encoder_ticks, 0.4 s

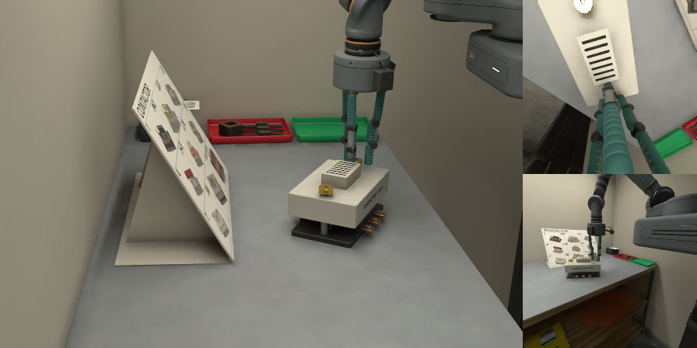R joints 30 -73 39 123 -5 21 -49, 422 138 953, 0 0 -100, 100 -5 0, 32. Torso joints 878. Base. Camera 722 1446 1427, -9 -93 -36, -100 9 1
2385,1215,2486,3452,1993,2286,1488,32,878,0,0,2048

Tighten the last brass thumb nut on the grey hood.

2379,1222,2485,3456,1994,2284,857,32,878,0,0,2048
